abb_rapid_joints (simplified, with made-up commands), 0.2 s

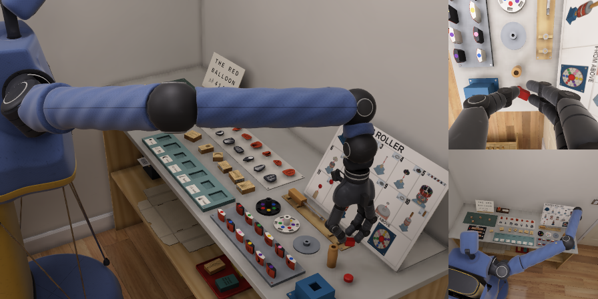R joints 122 53 -138 56 -83 26 81, 808 -799 119, 0 0 -100, 99 11 0, 13, tips 0 -18 176, 15 14 176, -15 21 178. Torso joints 535. Base. Camera 147 -1771 1065, 27 81 -52, 95 -32 0
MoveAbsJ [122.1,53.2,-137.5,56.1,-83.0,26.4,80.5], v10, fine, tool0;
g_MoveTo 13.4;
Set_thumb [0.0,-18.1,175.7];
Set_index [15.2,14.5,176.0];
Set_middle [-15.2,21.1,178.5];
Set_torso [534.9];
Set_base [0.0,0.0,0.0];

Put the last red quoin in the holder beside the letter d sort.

MoveAbsJ [124.3,55.4,-136.2,62.8,-83.5,23.8,83.9], v150, fine, tool0;
g_MoveTo 0.0;
Set_thumb [0.0,-13.5,173.9];
Set_index [15.2,14.4,176.0];
Set_middle [-15.2,12.1,175.5];
Set_base [0.0,-0.1,0.0];
